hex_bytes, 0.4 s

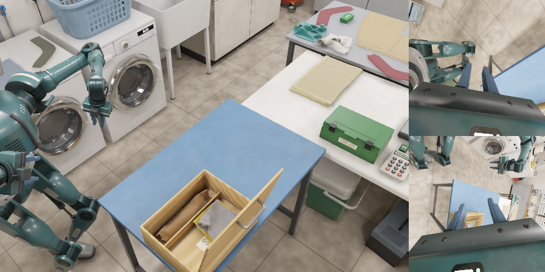R -525 795 659, 13 70 70, 12 -72 69, 49. L -498 1060 1129, -20 98 3, 96 20 -18, 25. Base. Camera 2084, -3 72 70, 100 4 0

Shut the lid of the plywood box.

8008008008008008008E7800800800800800800C5F7E549B935
